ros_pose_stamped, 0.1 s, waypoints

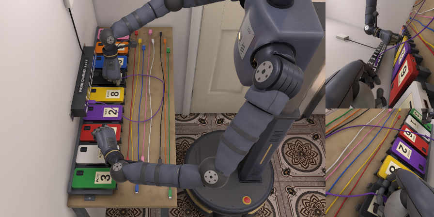R 594 -136 36, -5 -31 -95, -1 95 -31, 0, tips 18 38 106, 20 51 108, 6 44 66, -10 43 58, -22 42 53. L 631 196 81, 64 -42 -64, 2 85 -53, 1, tips 17 -35 106, 18 -58 108, 6 -43 74, -10 -40 66, -21 -39 59. Base. Camera 368 805 1144, 2 -58 -82, -100 -3 0
right_pose: {position: {x: 0.5943, y: -0.1359, z: 0.0360}, orientation: {x: 0.001, y: -0.987, z: 0.157, w: 0.023}}
right_gripper: {position: 0.0000}
right_thumb: {thumb_x: 0.0179, thumb_y: 0.0380, thumb_z: 0.1060}
right_index: {index_x: 0.0195, index_y: 0.0511, index_z: 0.1077}
right_middle: {middle_x: 0.0065, middle_y: 0.0440, middle_z: 0.0658}
right_ring: {ring_x: -0.0103, ring_y: 0.0429, ring_z: 0.0579}
right_little: {little_x: -0.0222, little_y: 0.0415, little_z: 0.0528}
left_pose: {position: {x: 0.6307, y: 0.1956, z: 0.0808}, orientation: {x: -0.086, y: 0.902, z: -0.264, w: 0.332}}
left_gripper: {position: 0.0006}
left_thumb: {thumb_x: 0.0172, thumb_y: -0.0353, thumb_z: 0.1062}
left_index: {index_x: 0.0183, index_y: -0.0583, index_z: 0.1078}
left_middle: {middle_x: 0.0058, middle_y: -0.0434, middle_z: 0.0738}
left_ring: {ring_x: -0.0100, ring_y: -0.0401, ring_z: 0.0658}
left_little: {little_x: -0.0214, little_y: -0.0388, little_z: 0.0591}
base: {forward: 0.0000, left: 0.0000, turn_left: 0.000}

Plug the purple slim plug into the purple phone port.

right_pose: {position: {x: 0.5939, y: -0.1361, z: 0.0338}, orientation: {x: -0.002, y: -0.988, z: 0.152, w: 0.026}}
right_gripper: {position: 0.0047}
right_thumb: {thumb_x: 0.0174, thumb_y: 0.0335, thumb_z: 0.1065}
right_index: {index_x: 0.0172, index_y: 0.0637, index_z: 0.1080}
right_middle: {middle_x: 0.0065, middle_y: 0.0435, middle_z: 0.0738}
right_ring: {ring_x: -0.0102, ring_y: 0.0401, ring_z: 0.0661}
right_little: {little_x: -0.0211, little_y: 0.0397, little_z: 0.0579}
left_pose: {position: {x: 0.6313, y: 0.1956, z: 0.0803}, orientation: {x: -0.085, y: 0.901, z: -0.264, w: 0.334}}
left_gripper: {position: 0.0000}
left_thumb: {thumb_x: 0.0173, thumb_y: -0.0354, thumb_z: 0.1062}
left_index: {index_x: 0.0182, index_y: -0.0580, index_z: 0.1076}
left_middle: {middle_x: 0.0057, middle_y: -0.0435, middle_z: 0.0739}
left_ring: {ring_x: -0.0101, ring_y: -0.0402, ring_z: 0.0657}
left_little: {little_x: -0.0211, little_y: -0.0389, little_z: 0.0592}
